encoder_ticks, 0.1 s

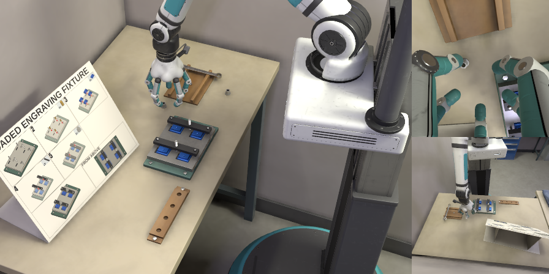R joints 18 52 104 0 24 -120, 536 -159 74, 0 0 -100, -20 98 0, 74, tips 0 -51 147, 38 -12 147, 25 34 147, -24 34 147, -38 -12 147. Torso joints 874. Base. Camera 157 1304 1364, 13 -70 -70, -98 -18 1
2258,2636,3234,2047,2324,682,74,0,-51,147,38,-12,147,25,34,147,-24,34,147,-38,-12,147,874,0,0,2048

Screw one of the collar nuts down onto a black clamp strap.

2272,2671,3182,2049,2339,622,53,0,-40,147,26,-8,147,18,24,147,-17,24,147,-26,-8,146,874,0,0,2048
